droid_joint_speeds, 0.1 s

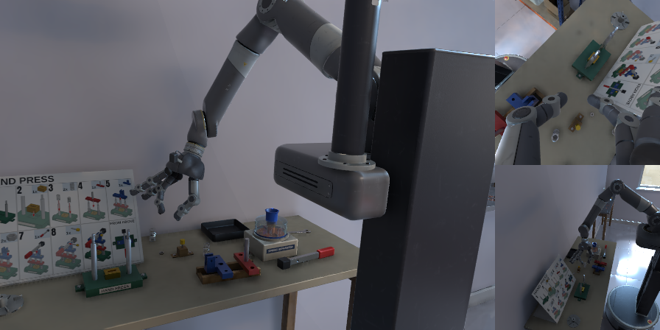R joints -5 52 17 101 14 41 -54, 528 286 187, -19 42 -89, 79 60 11, 36, tips 0 -31 176, 30 125 157, 0 29 178, -30 124 157. Torso joints 978. Base. Camera -539 572 558, 88 -44 -20, -43 -90 5

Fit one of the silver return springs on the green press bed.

[0.23, 0.11, 0.10, 0.08, 0.42, -0.33, 0.25, 0.76, 0.000, 0.000, 0.000, 0.000, 0.000, 0.000, 0.000, 0.000, 0.000, 0.000, 0.000, 0.000, 0.010, 0.000, 0.000, 0.00]
